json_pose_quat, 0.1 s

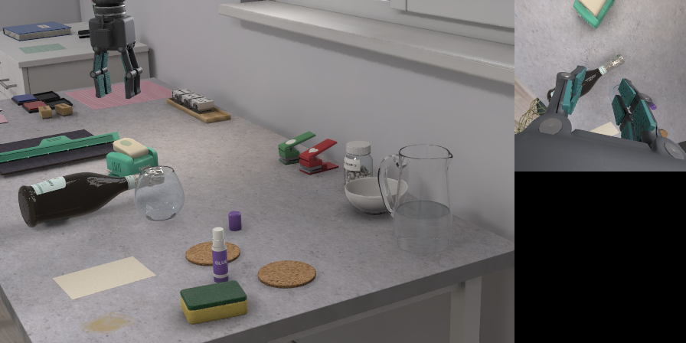R 806 -328 248, 0 0 -100, 0 -100 0, 55. Camera -766 -1145 629, 90 30 -31, 30 -95 -5
{"arm": {"position": [0.806, -0.328, 0.248], "rotation": [0.002, -1.000, 0.000, -0.002], "gripper": 0.055}}

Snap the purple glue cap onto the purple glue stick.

{"arm": {"position": [0.785, -0.376, 0.237], "rotation": [0.000, -1.000, 0.000, 0.000]}}
